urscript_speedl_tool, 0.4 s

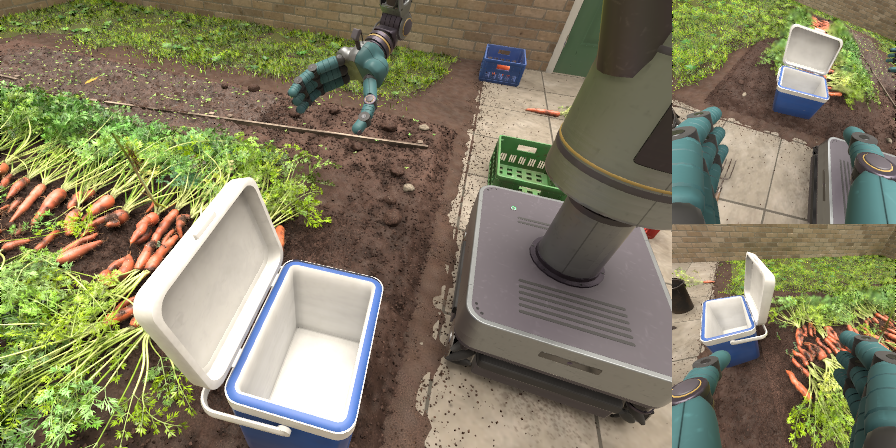R 0 464 979, -55 49 -67, -79 -5 61, 187, tips 0 -109 232, 37 105 235, 0 105 235, -37 105 235. L 517 386 131, -77 58 25, 14 -23 96, 202, tips 0 120 232, 37 -117 234, 0 -117 234, -37 -117 234. Camera 1069, 3 67 74, 100 -5 0

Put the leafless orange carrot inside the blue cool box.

speedl(in_tool([-0.109, 0.001, 0.111, -0.04, -0.36, -0.32]), a=5) # right
rq_move(53) # right
set_thumb([0.000, 0.020, 0.000]) # right
set_index([0.000, -0.038, 0.000]) # right
set_middle([0.000, -0.038, 0.000]) # right
set_ring([0.000, -0.038, 0.000]) # right
speedl(in_tool([0.000, 0.000, -0.001, 0.00, 0.00, 0.00]), a=5) # left
rq_move(0) # left
set_thumb([0.000, 0.000, 0.000]) # left
set_index([0.000, 0.000, 0.000]) # left
set_middle([0.000, 0.000, 0.000]) # left
set_ring([0.000, 0.000, 0.000]) # left
